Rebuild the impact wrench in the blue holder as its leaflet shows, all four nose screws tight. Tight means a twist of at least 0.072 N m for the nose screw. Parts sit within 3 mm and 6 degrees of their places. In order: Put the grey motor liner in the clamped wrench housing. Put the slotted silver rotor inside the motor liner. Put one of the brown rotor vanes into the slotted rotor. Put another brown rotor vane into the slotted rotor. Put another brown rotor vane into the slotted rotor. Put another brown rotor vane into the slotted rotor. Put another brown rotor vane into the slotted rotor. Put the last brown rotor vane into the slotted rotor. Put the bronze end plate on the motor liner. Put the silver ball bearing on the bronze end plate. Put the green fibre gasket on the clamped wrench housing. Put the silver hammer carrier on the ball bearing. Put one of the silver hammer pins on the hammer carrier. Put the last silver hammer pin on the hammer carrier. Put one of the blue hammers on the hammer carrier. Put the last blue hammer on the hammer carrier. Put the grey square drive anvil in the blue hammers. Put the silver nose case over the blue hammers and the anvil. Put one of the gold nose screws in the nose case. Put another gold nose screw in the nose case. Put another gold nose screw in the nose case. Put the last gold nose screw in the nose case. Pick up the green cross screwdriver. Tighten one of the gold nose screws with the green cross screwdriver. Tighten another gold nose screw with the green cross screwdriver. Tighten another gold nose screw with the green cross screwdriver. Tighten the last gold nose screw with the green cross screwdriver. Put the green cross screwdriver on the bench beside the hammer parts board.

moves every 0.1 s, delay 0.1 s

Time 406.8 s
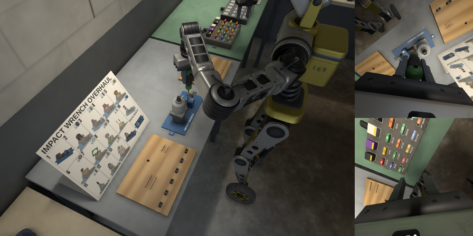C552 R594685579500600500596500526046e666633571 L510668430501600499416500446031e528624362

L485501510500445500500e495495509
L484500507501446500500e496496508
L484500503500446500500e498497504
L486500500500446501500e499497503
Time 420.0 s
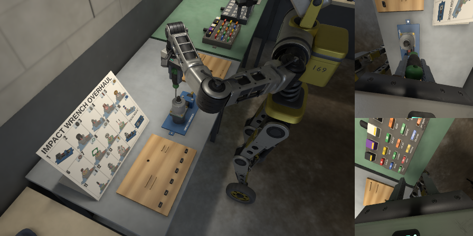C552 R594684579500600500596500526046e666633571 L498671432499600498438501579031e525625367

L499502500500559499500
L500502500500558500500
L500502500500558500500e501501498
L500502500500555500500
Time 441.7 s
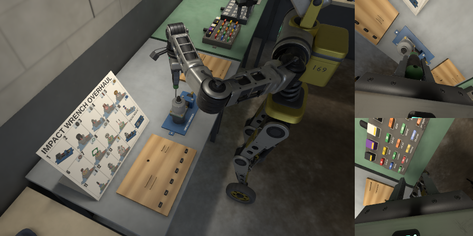C552 R595685579500600500596500526046e666634571 L498672433498600499490501600031e525624367

hold
R493499493497500499500 L500498500500498500500
R485498484493500498500 L500493500500496500500
R476496475490500497500 L499485503500496500500
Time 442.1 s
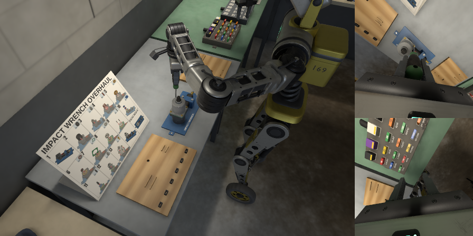C552 R592684577501600497596500526046e662633573 L498671433498600499489501599031e525624367

R470494468487500497500 L499480509501498500500
R465494464485500496500 L505485522504499501500
R463494462485500496500e456491507 L512491534507497502500
R464493462485500496500e457492504 L519498542509497502500
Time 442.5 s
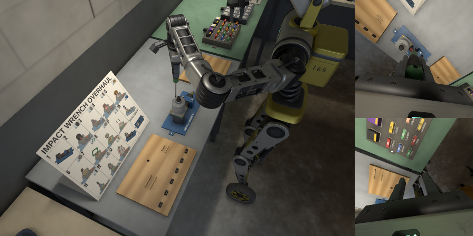C552 R578682562507597477596500527046e644629577 L499664440497600503486497599031e523621371

R465492462485500496500e457494501 L523503545511497502500
R464493462485500496500e455496498 L523506545511497502500
R463493462485500496500 L523507545511497502500
R464493463484500496500 L523506545512496502500
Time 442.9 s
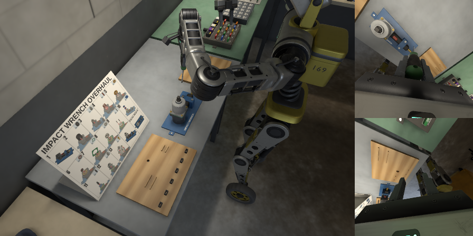C552 R562678545513589456596499527046e624627576 L509666459493598518481481596031e520622380

R464492463484500497500 L523506545512496502500
R464492463485501497500 L522505543511497502500
R464491463485501496500 L521505539510498502500
R464491463485500496500e459508481 L516503530508498502500
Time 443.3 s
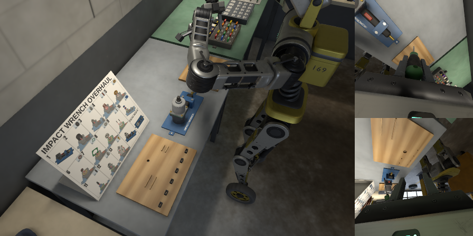C552 R546675529518575436596499526046e605631571 L519669479489594533477465591031e517624390

R464492463485500496500e459508478 L510502520505498501500
R463492463485500497500 L505501510503499500500
R464492463485500497500
R468494461486501496500
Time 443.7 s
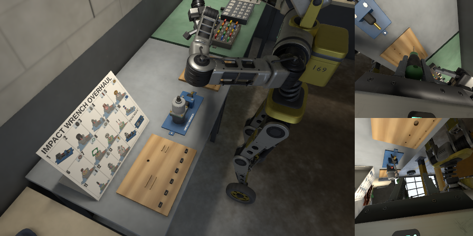C552 R530671512523556421596500527046e587636559 L523670486487591539475459588031e517625394

R474498459488501497500 L500500500
R487507458492500498500
R501514460
R507513469499501500500
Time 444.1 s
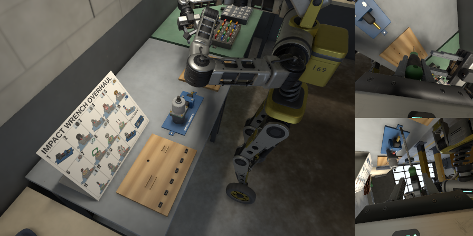C552 R521672494525542413596499527046e579642550 L523670486487591540475458588031e517625394

R506509480e502501503
R503505491e501499502
hold
hold
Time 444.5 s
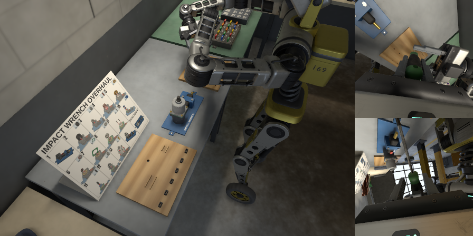C552 R523675486524542412596500526046e580643550 L523670486487591539476458588031e517625394

R500500500
hold
hold
R501500500500500500460
R501500500500499500460
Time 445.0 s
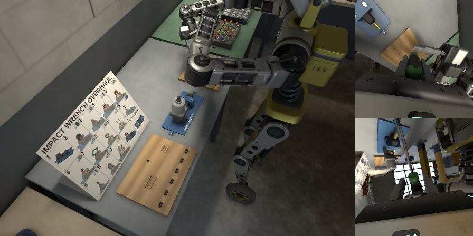C552 R523675486524542412596500526046e580643550 L523670486487591539476458588031e517625394

R500500500500500500461
hold
L501500500500500500514
hold
